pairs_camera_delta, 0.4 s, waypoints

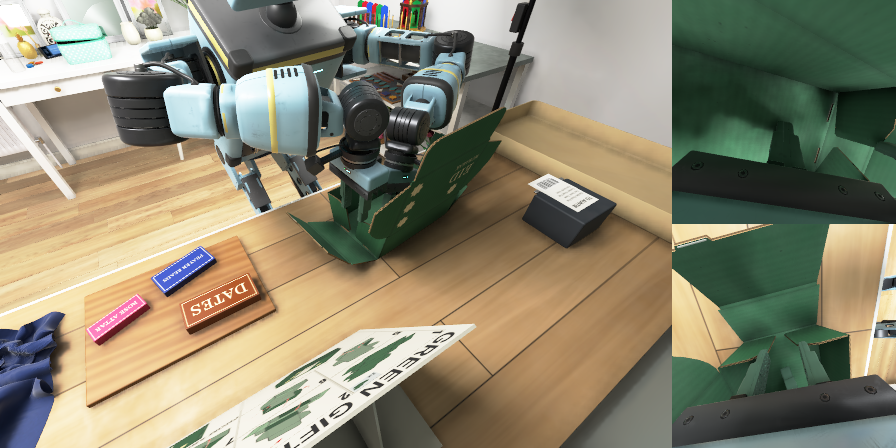R 38 -32 625, -1 68 73, -61 -58 53, 41. L 115 -12 709, -16 92 36, -74 13 -66, 0. Base. Camera 503, -2 -72 -69

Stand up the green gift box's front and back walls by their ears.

R: position x=+4 y=+14 z=+6 rotation rx=-2.3 ry=+1.5 rz=-1.5 grip=-31 | L: position x=+0 y=+8 z=+8 rotation rx=+0.7 ry=+0.1 rz=-0.1 | base forward=+0 left=+0 turn_left=+0.0
